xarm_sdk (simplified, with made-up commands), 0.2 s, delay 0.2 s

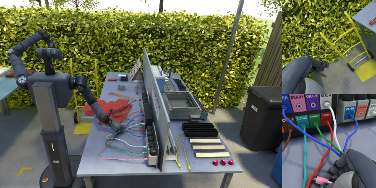R -3 -565 17, 47 -34 -81, -60 -80 -1, 0, tips 16 35 124, 16 57 125, 6 44 66, -10 40 58, -21 40 53. L 531 142 588, 0 0 -100, -100 0 0, 96, tips 15 12 123, 21 -106 124, 4 -106 125, -13 -107 122, -28 -104 102. Base. Camera -1390 -627 1081, 89 -7 -45, -6 -100 4
right.set_servo_cartesian([-3.0, -565.5, 17.4, -179.4, -35.7, -37.0])
right.set_gripper_position(0)
right.move_thumb(15.8, 35.4, 124.0)
right.move_index(16.1, 57.0, 125.3)
right.move_middle(6.4, 43.9, 65.6)
right.move_ring(-9.6, 40.4, 58.2)
right.move_little(-21.2, 40.1, 52.7)
left.set_servo_cartesian([530.5, 142.0, 588.1, 179.9, 0.0, -90.0])
left.set_gripper_position(850)
left.move_thumb(15.1, 12.0, 123.1)
left.move_index(21.1, -105.7, 124.2)
left.move_middle(4.0, -106.2, 125.3)
left.move_ring(-12.5, -106.9, 121.5)
left.move_little(-28.1, -104.4, 102.2)
base.move(0.0, 0.0, 0.0)

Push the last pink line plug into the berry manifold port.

right.set_servo_cartesian([-5.8, -568.1, 69.4, -180.4, -38.8, -45.2])
right.move_thumb(16.5, 51.4, 119.1)
right.move_index(19.1, 39.9, 119.3)
right.move_middle(6.4, 44.4, 62.2)
right.move_ring(-10.0, 41.7, 56.2)
right.move_little(-21.3, 41.5, 51.0)
left.set_servo_cartesian([530.0, 142.6, 588.7, 180.0, 0.0, -90.0])
base.move(0.1, 0.0, 0.0)
